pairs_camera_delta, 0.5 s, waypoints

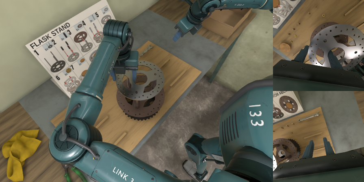R 183 -237 743, -22 26 94, 74 -58 34, 32. L -46 -50 651, 4 54 84, 100 5 -7, 65. Base. Camera 724, -3 -53 -85

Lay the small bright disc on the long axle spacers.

R: position x=+0 y=+0 z=+0 | L: position x=+0 y=+6 z=+9 rotation rx=+0.0 ry=+0.5 rz=-0.3 grip=-10 | base forward=+0 left=+0 turn_left=+0.0
